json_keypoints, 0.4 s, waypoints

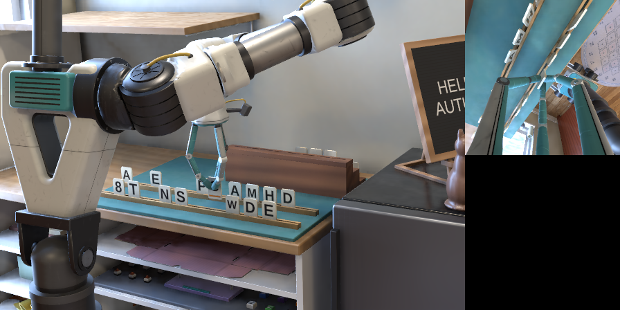R 425 -103 84, 0 0 -100, -100 3 0, 0, tips 0 -9 199, 4 3 199, -4 3 199. Base. Camera -1032 -938 615, 85 46 -27, 46 -89 -5
{"arm": {"points": [424.4, -103.2, 204.1, 434.7, -103.1, 84.1, 414.6, -102.5, 84.1], "thumb": [0.0, -9.3, 198.8], "index": [4.5, 2.8, 198.9], "middle": [-3.9, 2.9, 198.9]}, "base": [0.0, 0.0, 0.000]}

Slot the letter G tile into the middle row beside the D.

{"arm": {"points": [484.7, -116.0, 282.4, 498.7, -105.8, 162.5, 470.4, -125.6, 162.4], "thumb": [0.0, 6.0, 193.3], "index": [-15.5, -9.2, 188.9], "middle": [15.0, -8.9, 189.3]}, "base": [0.0, 0.1, 0.000]}
